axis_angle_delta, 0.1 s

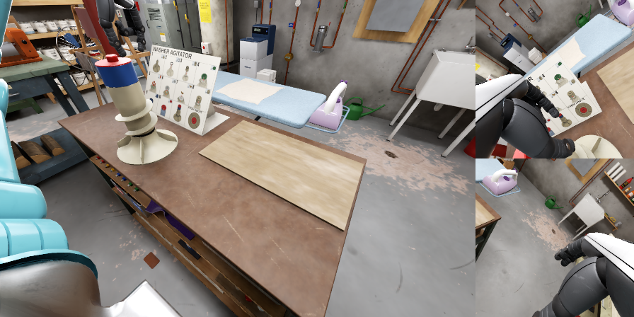R 397 -368 421, 0 0 -100, 100 0 0, 96, tips 15 -12 123, 21 106 124, 4 106 125. L 452 521 341, 0 1 -100, -99 -17 0, 23, tips 15 -20 124, 15 -73 125, 7 -44 74. Base. Head 33 42. Camera 181 45 428, 62 41 -67, 55 -84 0

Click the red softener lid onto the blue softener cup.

right position: 0.0 0.0 0.0; thumb: 0.0 0.0 0.0
left position: 0.0 -1.5 0.0; rotation: -0.95 0.13 -0.29 0.4; gripper: 2.3; thumb: 0.0 0.0 0.0; index: 0.0 0.0 0.0; middle: 0.0 0.0 -0.1
head: -0.1 -0.1
